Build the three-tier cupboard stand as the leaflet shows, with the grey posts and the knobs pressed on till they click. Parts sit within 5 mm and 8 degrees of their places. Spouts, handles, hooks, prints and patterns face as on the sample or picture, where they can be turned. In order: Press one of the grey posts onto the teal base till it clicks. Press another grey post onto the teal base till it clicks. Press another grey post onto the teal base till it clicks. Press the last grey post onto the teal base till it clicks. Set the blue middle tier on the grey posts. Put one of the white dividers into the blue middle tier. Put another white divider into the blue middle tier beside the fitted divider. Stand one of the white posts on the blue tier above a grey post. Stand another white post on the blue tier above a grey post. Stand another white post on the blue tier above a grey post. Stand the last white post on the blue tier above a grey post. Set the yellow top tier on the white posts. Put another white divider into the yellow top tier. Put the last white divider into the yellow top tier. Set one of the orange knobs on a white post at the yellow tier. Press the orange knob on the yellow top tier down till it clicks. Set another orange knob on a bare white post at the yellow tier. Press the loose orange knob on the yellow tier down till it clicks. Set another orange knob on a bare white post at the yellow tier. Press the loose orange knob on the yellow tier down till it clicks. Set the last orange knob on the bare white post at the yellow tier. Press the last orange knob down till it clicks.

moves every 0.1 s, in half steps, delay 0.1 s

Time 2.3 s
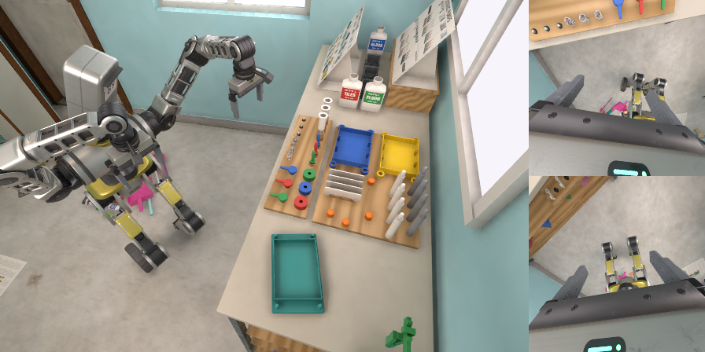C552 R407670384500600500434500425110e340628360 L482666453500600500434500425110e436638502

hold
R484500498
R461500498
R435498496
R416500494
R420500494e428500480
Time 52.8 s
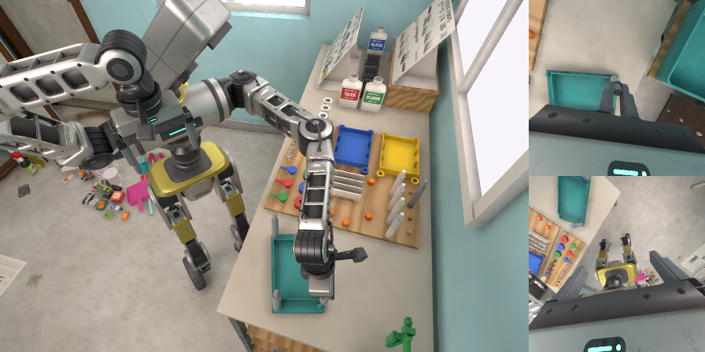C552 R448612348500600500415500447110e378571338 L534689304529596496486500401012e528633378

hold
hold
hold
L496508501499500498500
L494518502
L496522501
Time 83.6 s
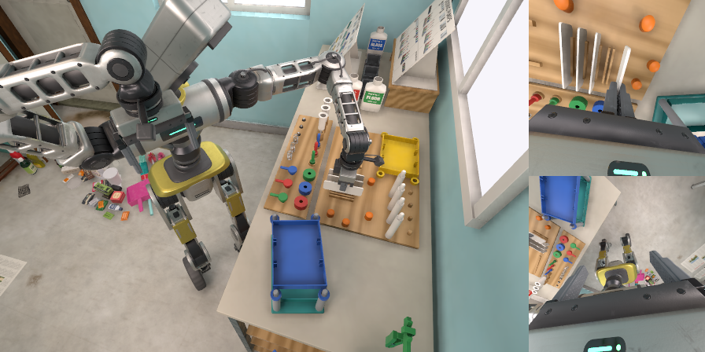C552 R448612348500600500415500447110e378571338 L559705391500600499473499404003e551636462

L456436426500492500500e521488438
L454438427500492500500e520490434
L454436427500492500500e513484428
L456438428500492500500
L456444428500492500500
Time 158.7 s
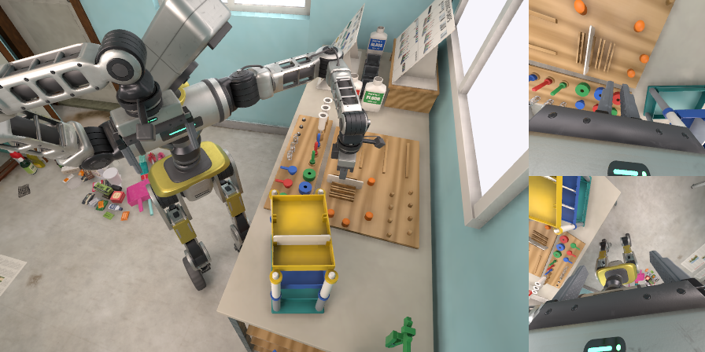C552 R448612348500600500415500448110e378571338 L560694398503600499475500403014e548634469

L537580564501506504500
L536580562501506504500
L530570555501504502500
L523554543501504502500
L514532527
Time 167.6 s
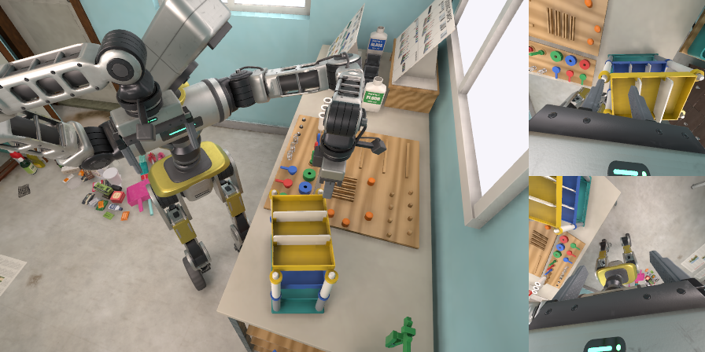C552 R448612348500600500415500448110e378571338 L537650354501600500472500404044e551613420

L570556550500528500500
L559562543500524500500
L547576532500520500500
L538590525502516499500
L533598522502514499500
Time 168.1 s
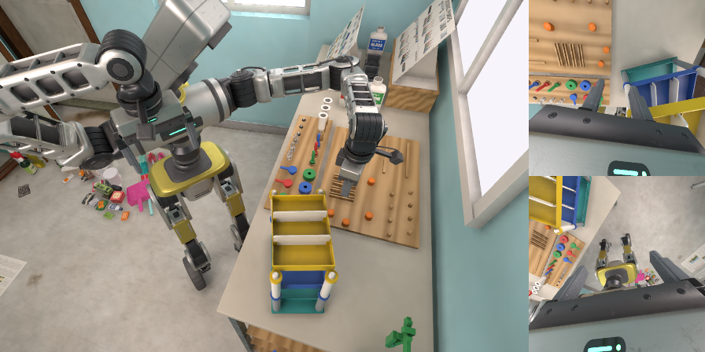C552 R448612348500600500415500448110e378571338 L553668365500600500451500413044e555624436

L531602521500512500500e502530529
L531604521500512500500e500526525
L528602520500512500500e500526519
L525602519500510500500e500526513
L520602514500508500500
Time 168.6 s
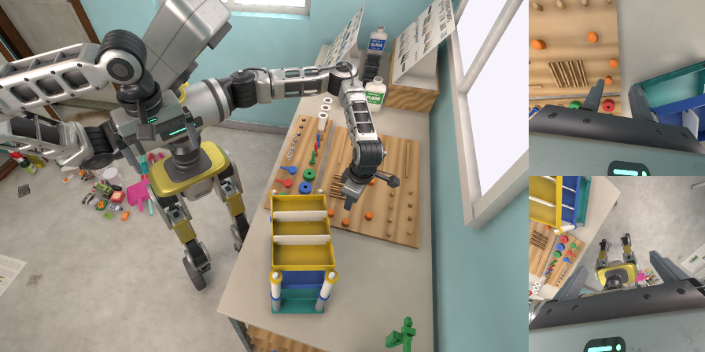C552 R448612348500600500415500448110e378571338 L562698371500600501441501419044e555633442

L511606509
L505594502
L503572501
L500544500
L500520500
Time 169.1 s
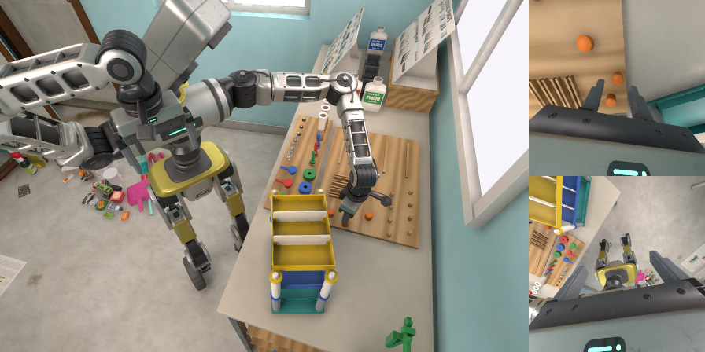C552 R448612348500600500415500448110e378571338 L564719373500600501440501420044e555639440

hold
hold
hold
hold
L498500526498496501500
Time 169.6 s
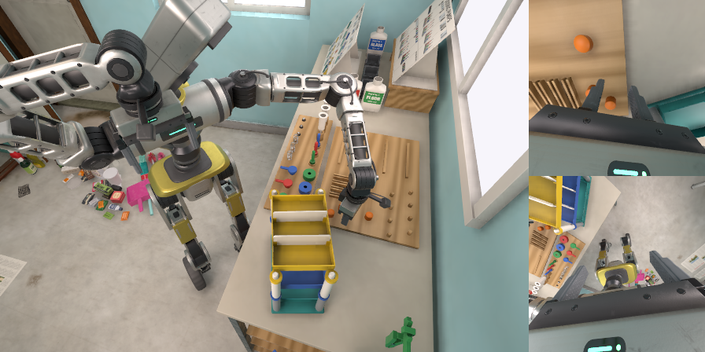C552 R448612348500600500415500447110e378571338 L564720373500600501440501420044e555640439

L497500552498490501500
L495500559498488501500
L495500548500488500500
L497500528
hold
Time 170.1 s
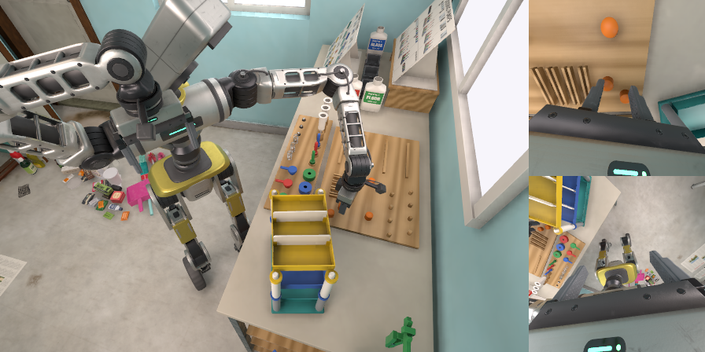C552 R448612348500600500415500447110e378571338 L563720384500600500447500415044e554639451

L500500500500500500500
hold
L500500500500502500500
L501500502500508500500
L500500506500516500500
L501502508500524500500
L501502508500530500500
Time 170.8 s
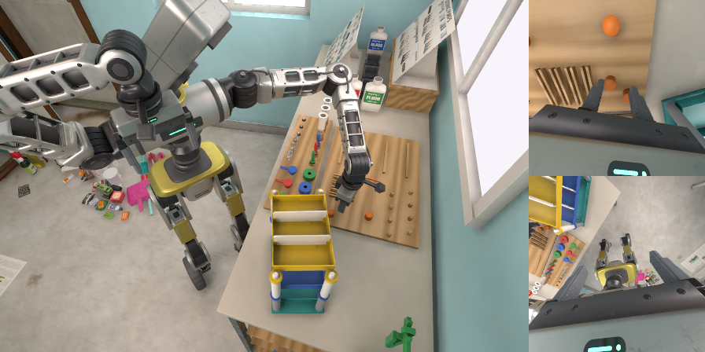C552 R448612348500600500415500448110e378571338 L563720385500600500442500419044e554639452

L499500509500532500500
L499500509500534500500
L499500509500532500500
L501502508500530500500
L500502506500524500500
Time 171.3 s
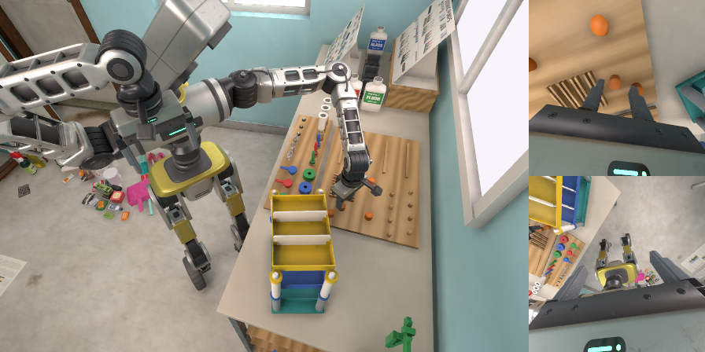C552 R448612348500600500415500447110e378571338 L563721387500600499421500439044e553639454

L499500504500516500500e501492502
L501500502500508500500
hold
hold
hold
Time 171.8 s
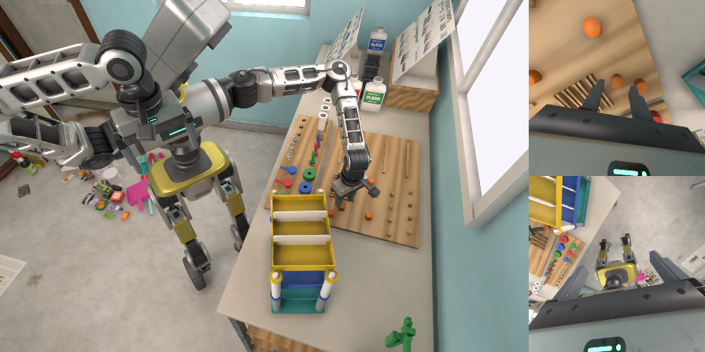C552 R448612348500600500415500448110e378571338 L563721388500600499413500450044e553638455

L499518503502500499500
L497536503
L498542501
L500534500
L500518500
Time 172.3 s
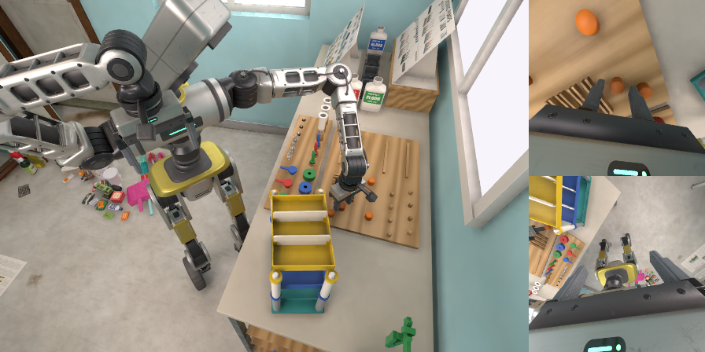C552 R448612348500600500415500448110e378571338 L563729389500600500413500450044e553640452

hold
L500500500
L500500500500500500460
L500500500500500500460
L500500500500500500460
L500500500500500500490
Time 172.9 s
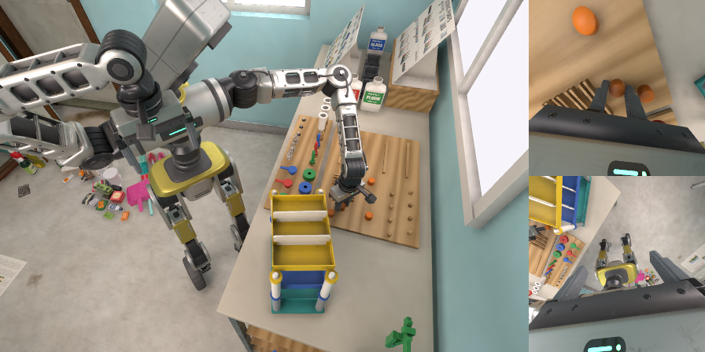C552 R448612348500600500415500447110e378571338 L563729389500600500413500450024e553640452

L500500500500500500490
L500500500500500500490
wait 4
L499472498
L499440496
L492412488500502500500
L485402480501506502500
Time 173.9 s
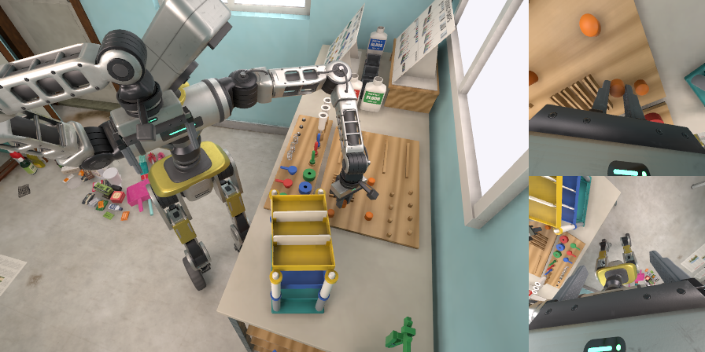C552 R448612348500600500415500447110e378571338 L562718388501600500413500450024e553638455

L483396474501506502500
L483394474500506500500
L480392473500506500500
Re498500501 L479394471502506499500e505472477
L478396467503506501500e507470470
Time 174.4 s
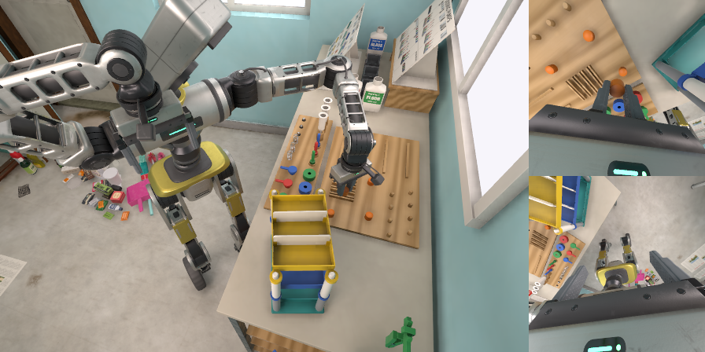C552 R448612348500600500415500447110e378571338 L557690381500600500410500456024e554632453

L475398464501508502500e506470462
L472400463500508500500e505472454
L471402459500508500500e503466448
L467412454500510500500
L463424447500512500500
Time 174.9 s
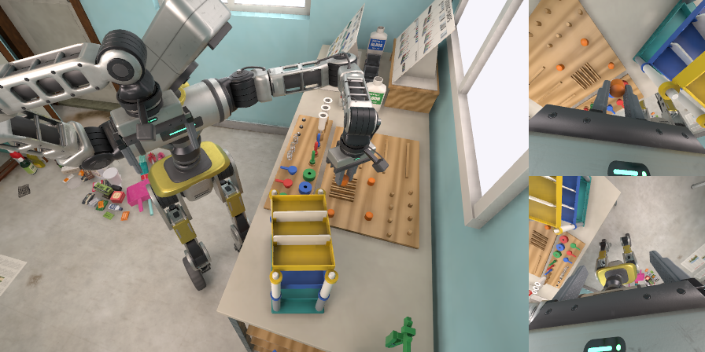C552 R448612348500600500415500447110e378571338 L550665371500600500408500462024e555626443

L458442438500512500500
L451456432500514500500
L446462423500516500500
L442466418500518500500e476468413
L439476415498518501500e470470413
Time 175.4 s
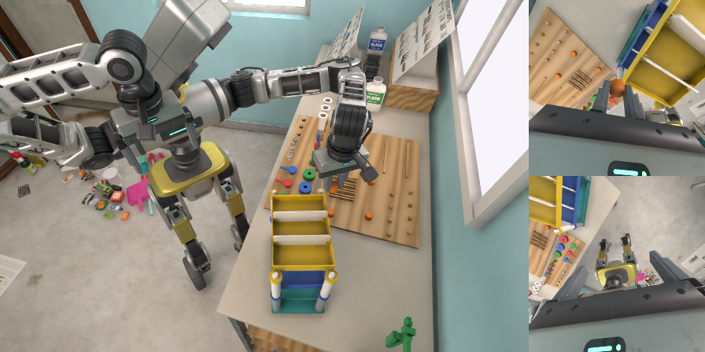C552 R448612348500600500415500447110e378571338 L538651354500600501403500474024e553618423

L438488413498518501500
L436494412498518501500
L435494408498520501500
L435494408498520501500
L435494410500520500500
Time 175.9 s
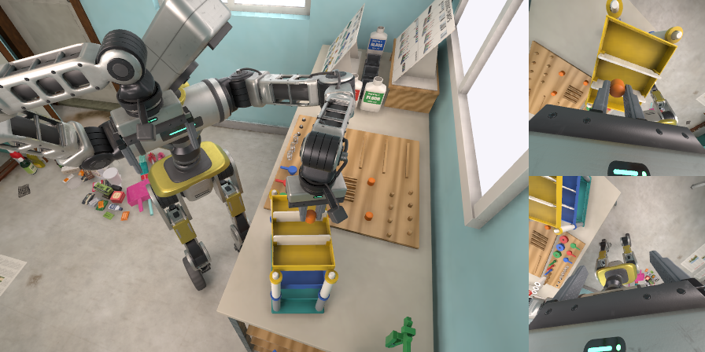C552 R448612348500600500415500447110e378571338 L519648327499600500400499493024e539612394

L438494413500518500500e424488420
L442498416497518499500e420490428
L450514428497516499500e429502440
L459534442498512501500
L474546462498508501500
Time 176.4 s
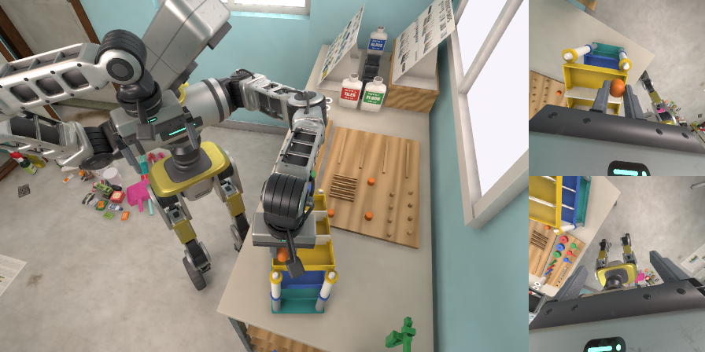C552 R448612348500600500415500448110e378571338 L504651307499600501400499509024e519612376

L487546479
L496528493
L499510498500500500500
hold
hold
L501510502
